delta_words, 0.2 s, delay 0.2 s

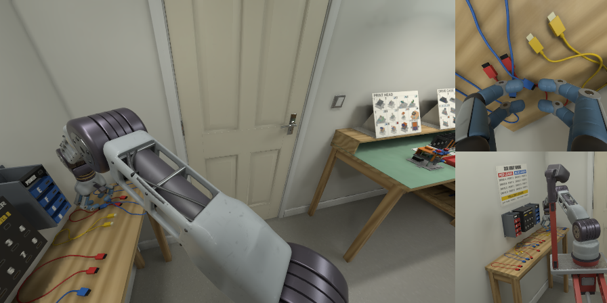R -555 546 488, -11 99 5, -41 0 -91, 20, tips 18 -18 131, 18 18 131, -18 18 130, -18 -18 131. Base. Camera 1414, 0 51 86, 100 0 0

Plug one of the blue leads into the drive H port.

R left 23 down 5 near 4 ccw 41 tipleft 4 close 1t500500500i500500500m500500500r500500500
